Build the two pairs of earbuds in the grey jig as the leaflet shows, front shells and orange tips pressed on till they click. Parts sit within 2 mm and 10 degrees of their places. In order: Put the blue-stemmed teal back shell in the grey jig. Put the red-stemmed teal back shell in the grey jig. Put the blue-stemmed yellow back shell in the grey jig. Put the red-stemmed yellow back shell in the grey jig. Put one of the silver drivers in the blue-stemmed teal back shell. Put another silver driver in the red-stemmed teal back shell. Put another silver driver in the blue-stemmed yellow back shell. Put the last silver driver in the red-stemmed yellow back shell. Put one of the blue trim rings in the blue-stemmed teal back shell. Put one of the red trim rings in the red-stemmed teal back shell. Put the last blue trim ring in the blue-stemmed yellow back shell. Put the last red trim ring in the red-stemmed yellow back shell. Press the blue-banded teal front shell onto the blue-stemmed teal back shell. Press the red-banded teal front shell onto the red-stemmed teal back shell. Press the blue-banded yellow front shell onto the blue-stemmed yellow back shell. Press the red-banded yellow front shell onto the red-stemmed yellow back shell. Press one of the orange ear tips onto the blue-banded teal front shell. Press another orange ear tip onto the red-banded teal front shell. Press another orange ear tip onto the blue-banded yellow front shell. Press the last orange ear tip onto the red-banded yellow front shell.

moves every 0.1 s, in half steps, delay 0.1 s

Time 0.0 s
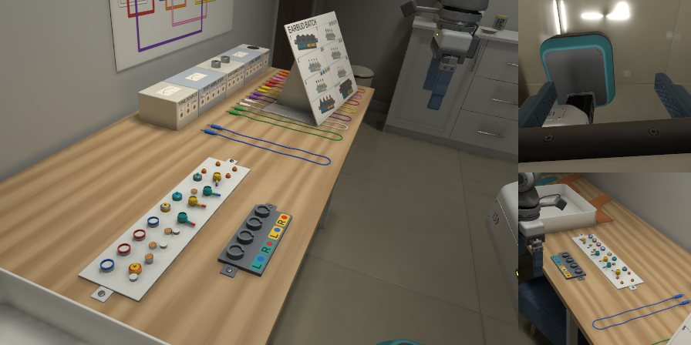C531 R591559428500600500528500596110e635443369

hold
B504500500
B514500500
B526500500
B534500500
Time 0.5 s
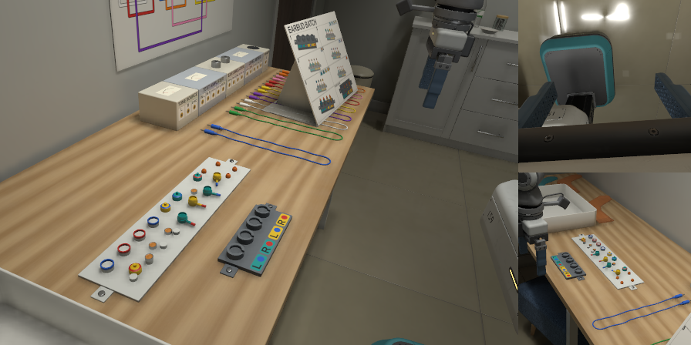C531 R586559430500600500528500596110e629443371

B537500500
B533500500
B524500500
B512500500
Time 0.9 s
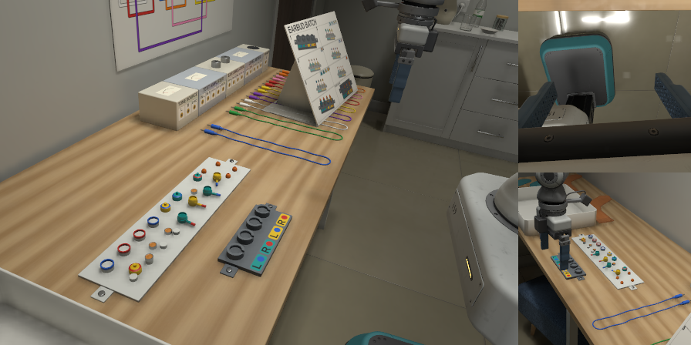C531 R573559434501600500528500596110e618443374

hold
hold
hold
hold
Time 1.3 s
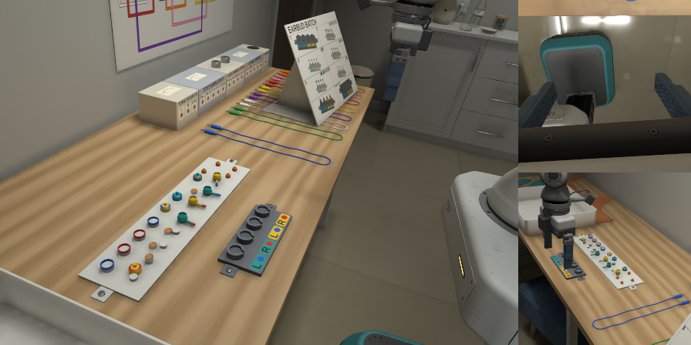C531 R572559434500600500528500596110e615443375

hold
R488500491
R474500479
R456500462500502500500
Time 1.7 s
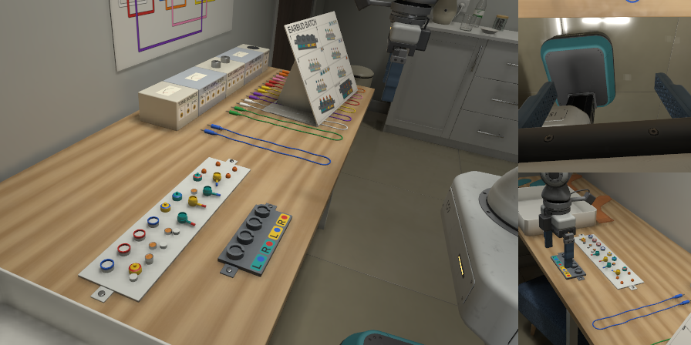C531 R570559433500600500528500596110e615443375

R441500448
R429500438500502500500
R422500434
R420500434499504502500
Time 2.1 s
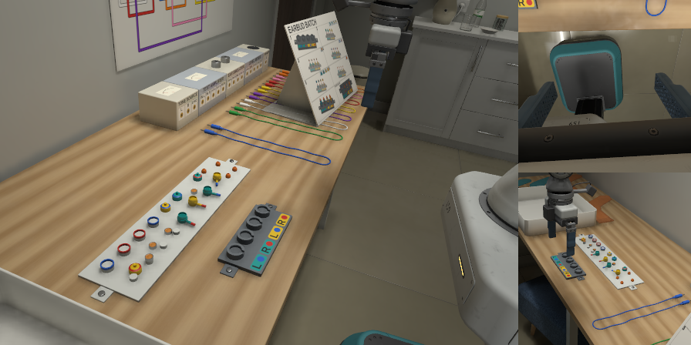C531 R555559420501600501530499595110e613443375

R420500434
R421502432498504501500
R421502432498504501500
R421502432498504501500
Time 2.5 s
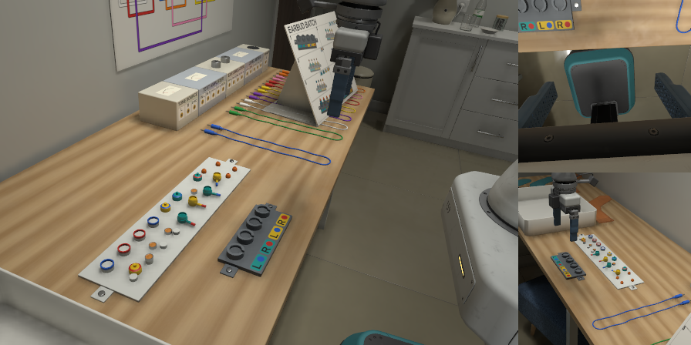C531 R540559408501600501532499595110e608444376

R423502432499504502500
R425502437499504502500
R434502444
R450502460498502501500
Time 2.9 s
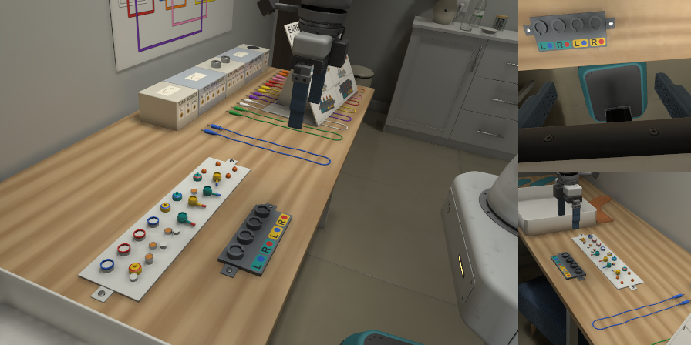C531 R524560394500600501535499594110e598445376

R467502475
R485500488500502500500
hold
hold
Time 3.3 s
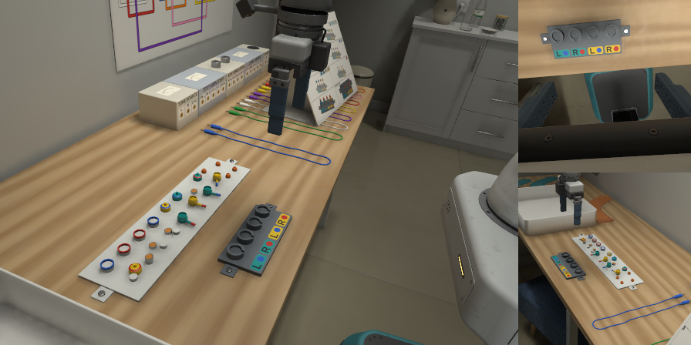C531 R518560389500600501536499593110e592447375

hold
R500500500
hold
R495506503500500500460
R485516511500500500460
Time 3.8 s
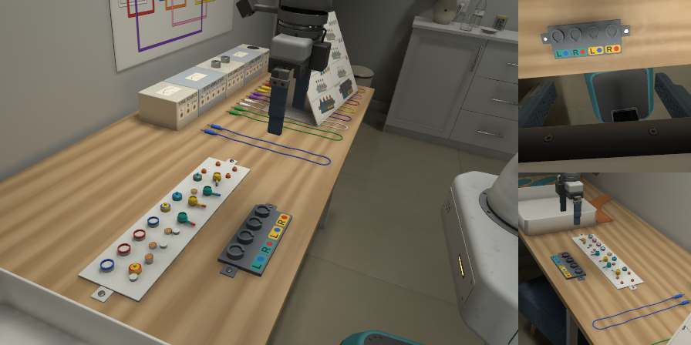C531 R518561390500600501536499593106e591447375

R468532521500498500460
R449548530499496502460
R437560535500496500460
R432568540500496500460
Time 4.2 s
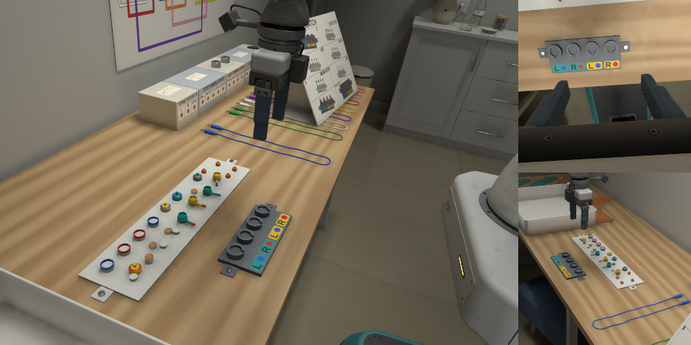C531 R510568395500600500535500594075e583450378

R432572540500496500460
R434576539499494502465
R437578537501492502500
R441582534502492501500
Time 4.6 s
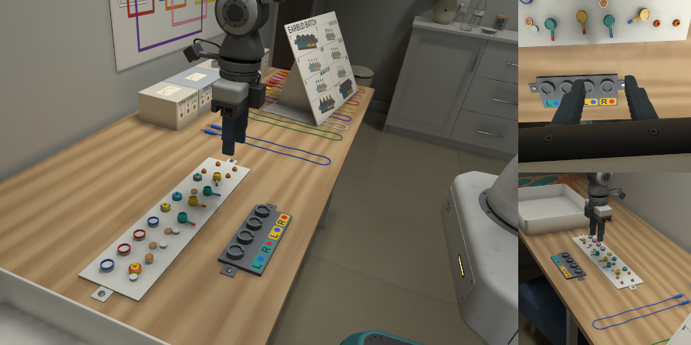C531 R496584403500600500531500595039e564461385

R451586529500492500500
R463588523499492502500
R478574515501494502500
R490552506
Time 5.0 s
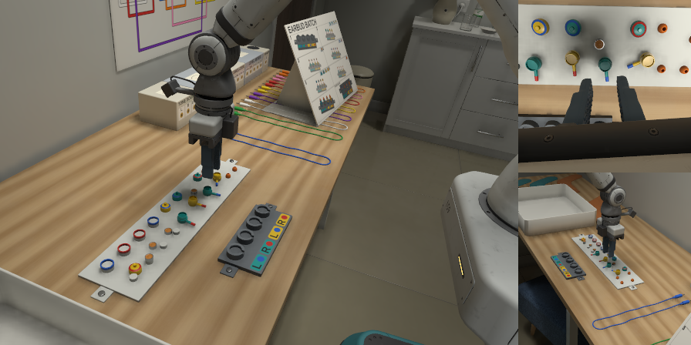C531 R486602409501600500525500597026e549475391

R498530501
hold
hold
hold
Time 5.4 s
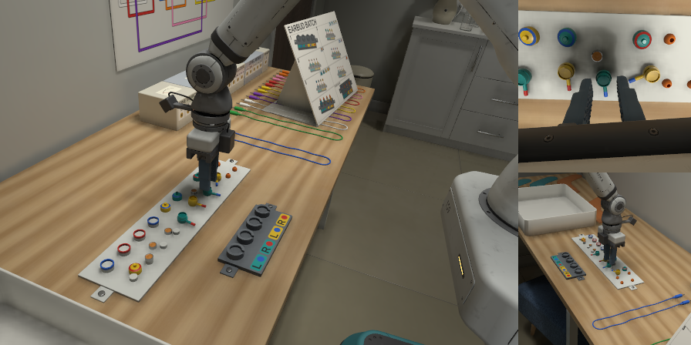C531 R486608410500600501525499597026e545480392

hold
R499508498500498500500
R499514498
R500518500
R500518500
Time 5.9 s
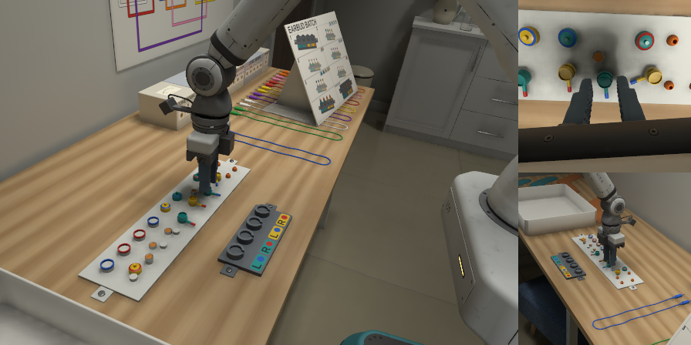C531 R485610409500600501524499597026e544481392

R500514500
R500508500
hold
hold
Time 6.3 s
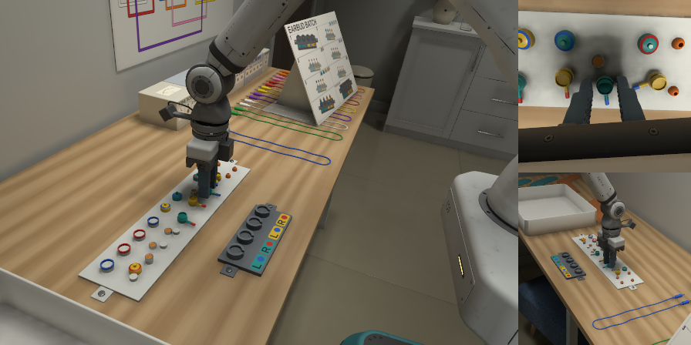C531 R485613409500600501524499597026e543483393

hold
R500500500500500500489
hold
hold
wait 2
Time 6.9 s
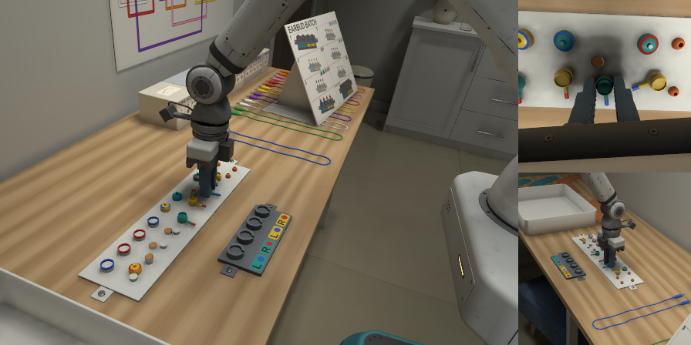C531 R485613409500600501524499597018e543483393

hold
R500490500500500500497
R500474500500500500497
R506460483
R518458455500504500500
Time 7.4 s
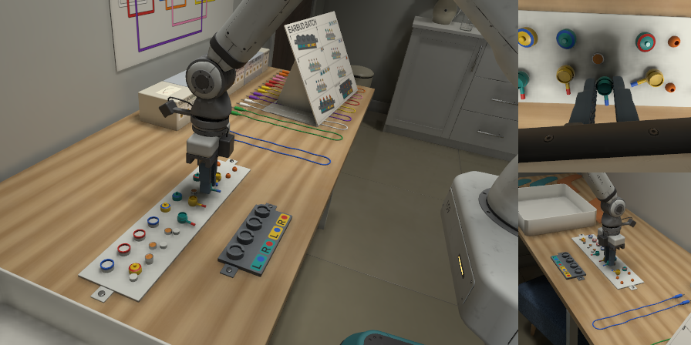C531 R486608408500600501524500597018e545480391

R531468428500508500500
R538484409498510499500
R542496401498510499500
R543500398500510500500
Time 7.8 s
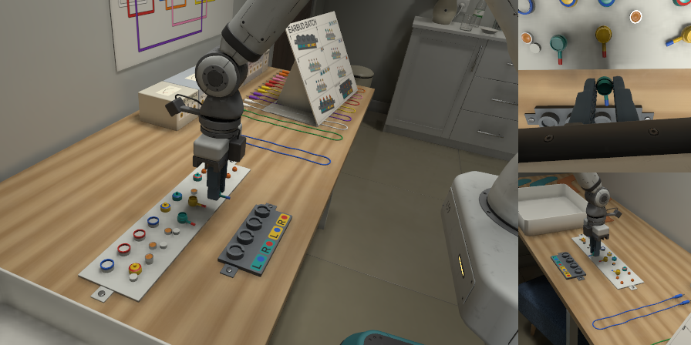C531 R493604390500600500530500595018e550472381

R540500401500510500500
R539500407498510499500
R532504426498508499500
R521512450
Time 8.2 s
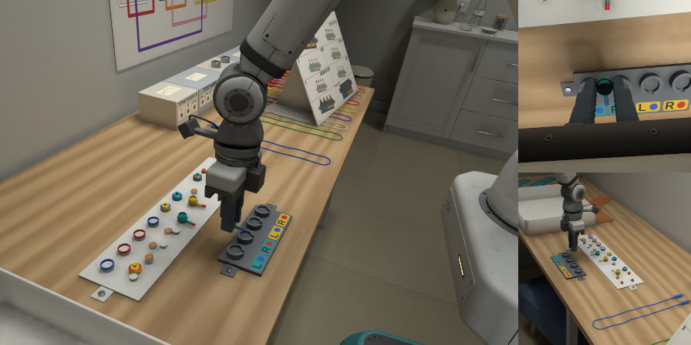C531 R500604372500600500536500593018e552469373

R511512474
R504506491
hold
hold
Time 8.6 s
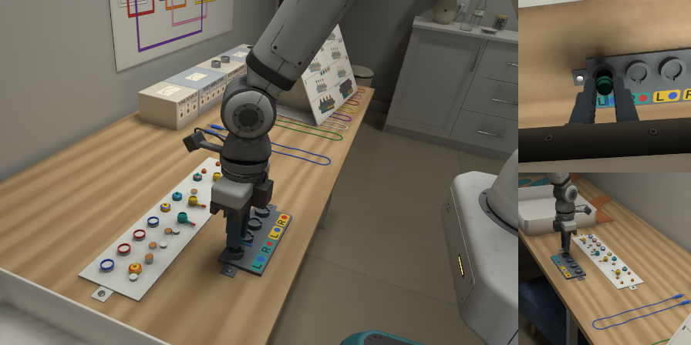C531 R502606367500600500537500593018e552469369

hold
hold
R500510500500502500500
R500520500
R500520500501500498500
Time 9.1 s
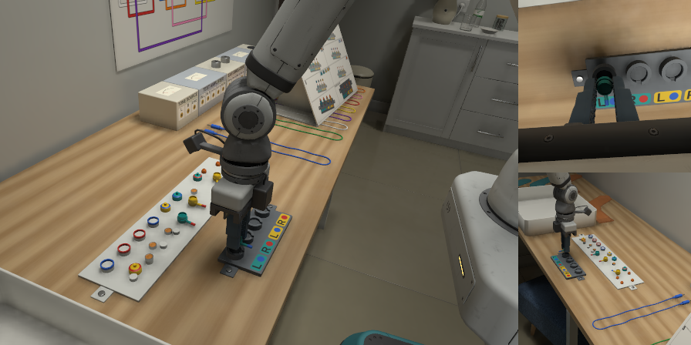C531 R502607367500600500538500593018e552469369

R500512500
R500508500
R500508500
hold
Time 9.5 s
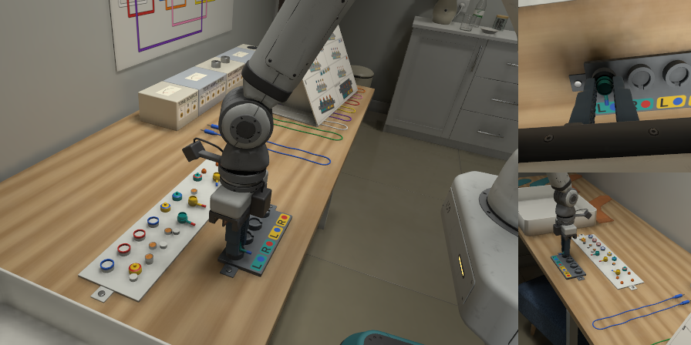C531 R502610367501600500538500593018e549472369

hold
hold
R500500500500500500509
hold
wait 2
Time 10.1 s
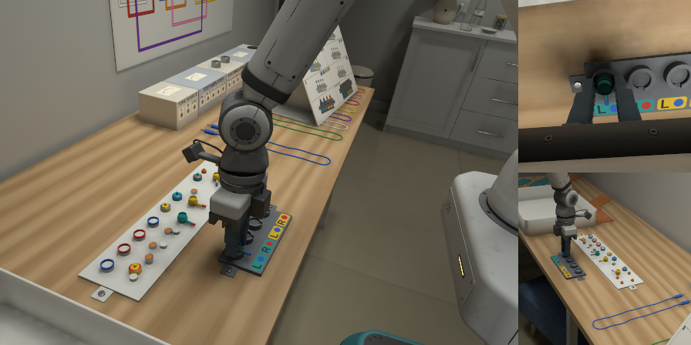C531 R502611367501600500538500593027e549472369

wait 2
R500492500
R500478500500502500500
R482470512500508500500
R457474532500518500500
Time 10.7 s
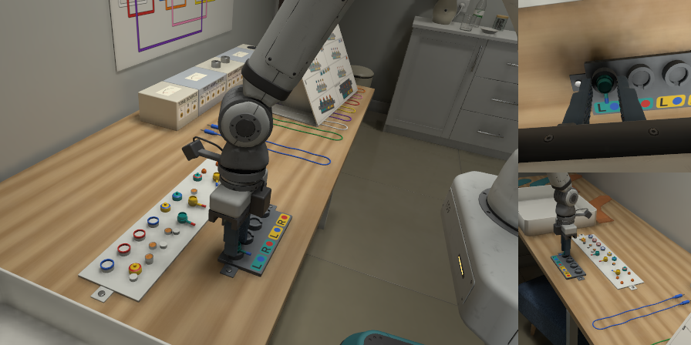C531 R502609367501600500538500592027e550471369

R434484549500526500500
R421494558500530500500
R421500558500530500500
R426504555500528500500
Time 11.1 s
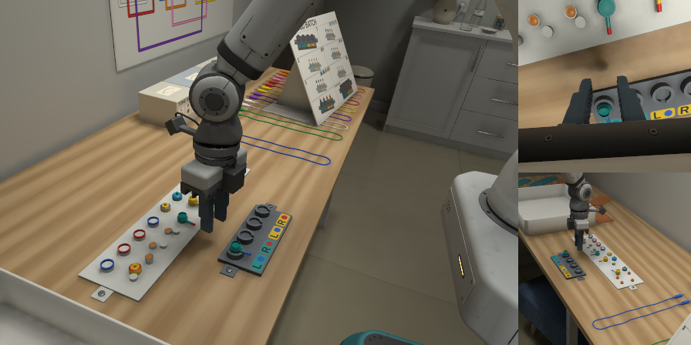C531 R490605376501600500553500585027e547474374

R441508543501522502500
R464516528501514502500
R482514512500508500500
R495508505
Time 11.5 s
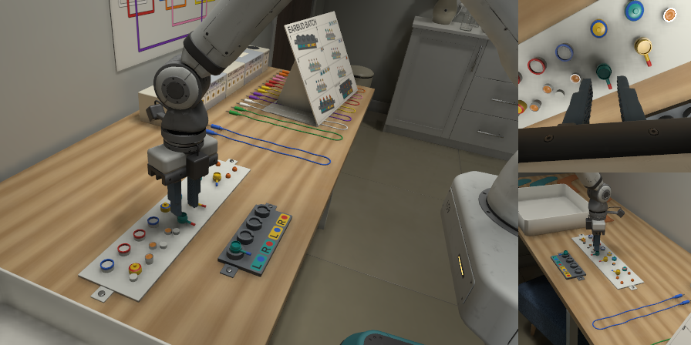C531 R477607386501600500567499574027e540482379

hold
hold
hold
R501508498
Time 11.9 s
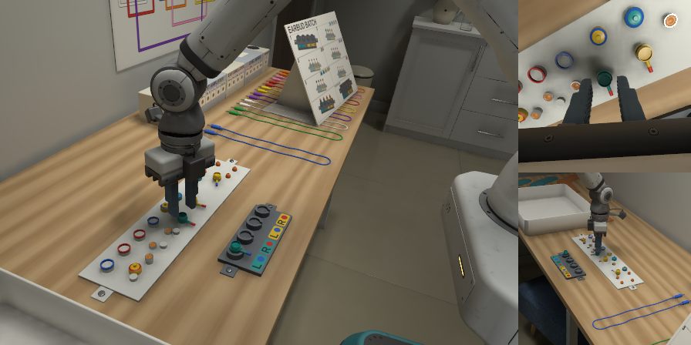C531 R477608386501600500568499574027e540482380

R502516499
R502520501
R500520500
R500514500
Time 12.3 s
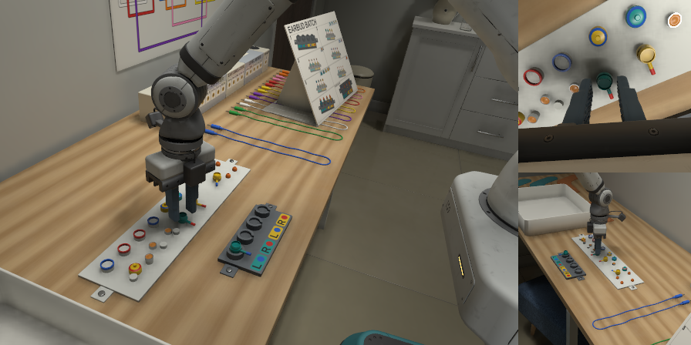C531 R477611386501600500568499574027e539485380

R500508500
hold
hold
hold
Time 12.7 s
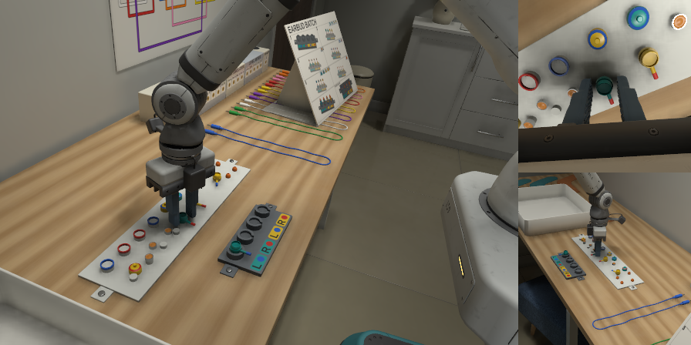C531 R477613386501600500568499574027e538485380

R500500500502500501489
hold
hold
hold
R500498500500500500496
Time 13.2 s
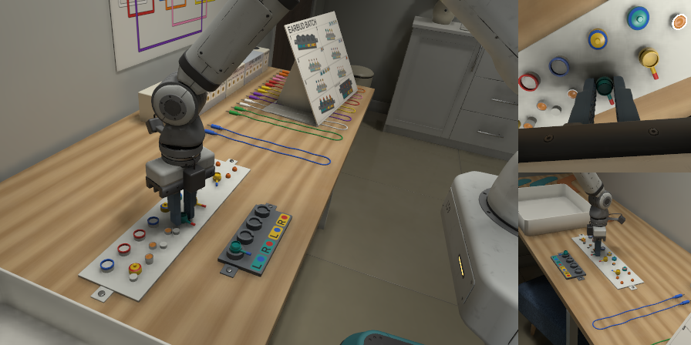C531 R477613386501600501568499574018e538485379

hold
R500490500
R502476501
R516462496500498500500
R538454487500494500500
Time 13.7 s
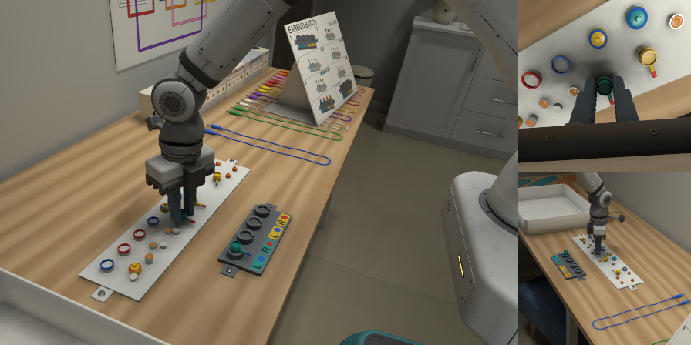C531 R477610386501600501568499574018e541482379

R565462480498492499500
R588482473498490499500
R594498471500490500500
R592502470500490500500
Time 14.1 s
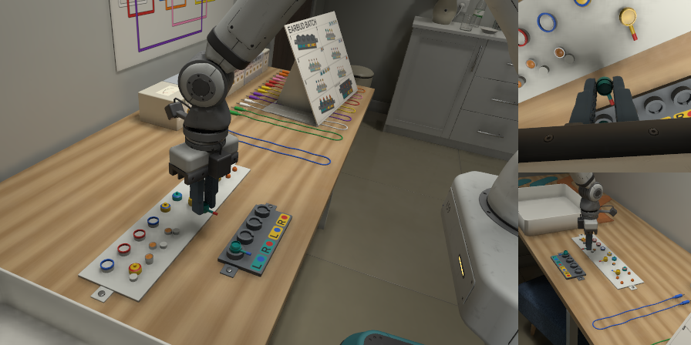C531 R489604382500600500564500577018e548473377

R574504478
R547510485501496498500
R523512491
R509506496500498500500
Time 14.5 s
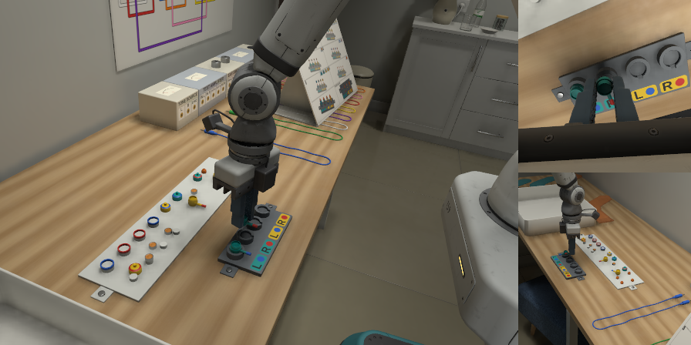C531 R506605377501600500559499581018e554467374

hold
hold
hold
hold
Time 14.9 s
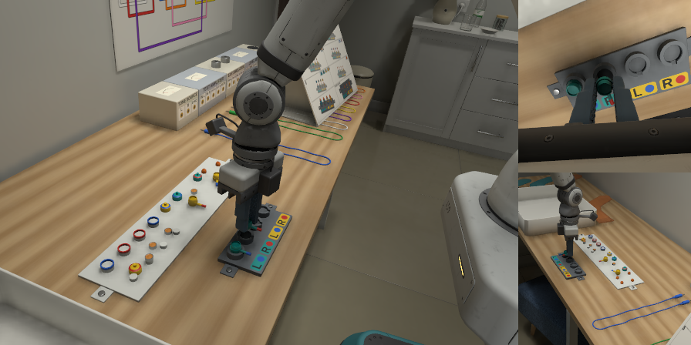C531 R506605377500600500559500581018e554467374

R500512500500502500500
R500522500500504500500
R500520500
R500514500
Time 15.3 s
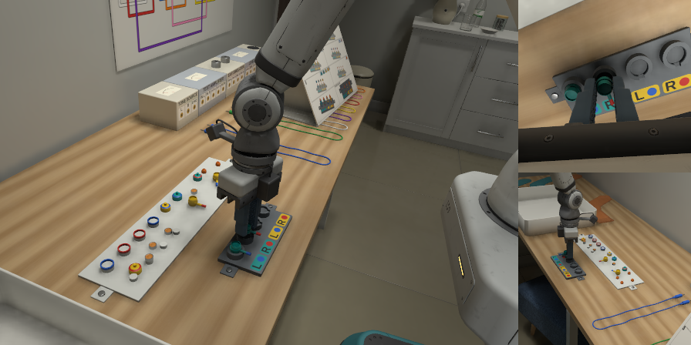C531 R506609377500600500560500580018e552469374

R500510500
R500508500
hold
hold
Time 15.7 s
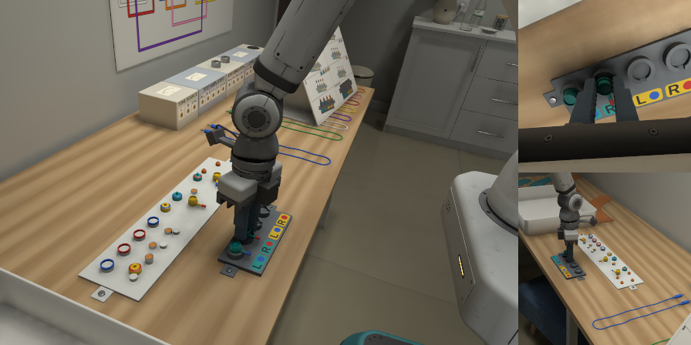C531 R506610377500600500560500580018e551470374

R502502501500500500510
R500500500500500500509
R500500500
hold
